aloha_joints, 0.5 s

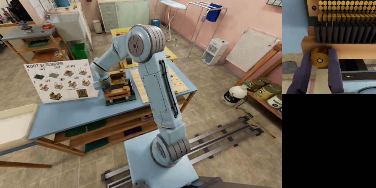R joints -6 33 29 103 -36 58 -160, 506 226 146, 0 0 -100, 15 -99 0, 27. Torso joints 484. Base. Head -19 52. Camera 11 160 665, 59 -20 -78, -32 -95 0
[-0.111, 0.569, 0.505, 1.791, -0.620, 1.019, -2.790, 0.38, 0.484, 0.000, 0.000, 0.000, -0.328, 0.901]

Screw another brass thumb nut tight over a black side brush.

[-0.283, 0.519, 0.281, 1.821, -0.444, 0.967, -1.891, 0.00, 0.484, 0.000, 0.000, 0.000, -0.329, 0.900]
